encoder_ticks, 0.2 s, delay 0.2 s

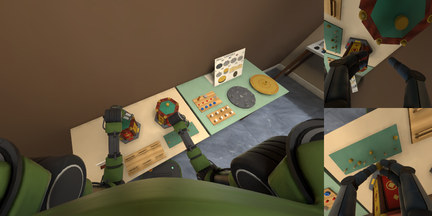R joints -21 -9 102 -35 -100 -80, 392 -156 951, 0 8 -100, -12 99 8, 5, tips 0 -11 145, 12 12 146, -12 10 146. L joints 1 -13 126 -17 -70 -122, 479 220 1099, 32 -27 -91, 64 77 0, 46, tips 0 32 146, 12 -31 146, -12 -31 147. Torso joints 834. Base. Head -3 60. Camera 98 -4 1823, 50 -3 -87, -5 -100 0
1808,1948,3206,1650,908,1143,5,0,-11,145,12,12,146,-12,10,146,2061,1898,3486,1858,1248,655,46,0,32,146,12,-31,146,-12,-31,147,834,0,0,2048,2013,2732

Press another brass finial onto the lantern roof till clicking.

1836,2063,3269,1624,839,930,0,0,-4,142,12,5,144,-12,5,144,2061,1898,3486,1858,1248,655,46,0,32,146,12,-31,146,-12,-32,146,834,0,0,2048,2013,2732
